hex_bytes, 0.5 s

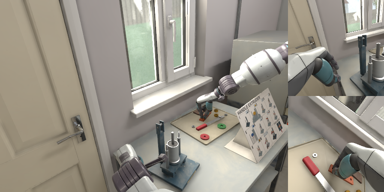R 304 631 998, -4 100 3, -77 -5 63, 0, tips 21 48 153, 26 64 155, 9 54 86. L -79 547 550, 16 88 45, 56 30 -77, 20, tips 22 -38 153, 30 -78 154, 6 -78 155. Base. Camera 663, -4 42 91, 100 9 0

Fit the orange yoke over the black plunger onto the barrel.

8498327EA7FF7FD86EFFF7FE8237F77FB7D67F2800800811800800800800800800D5D800800800800800800800800800800800800
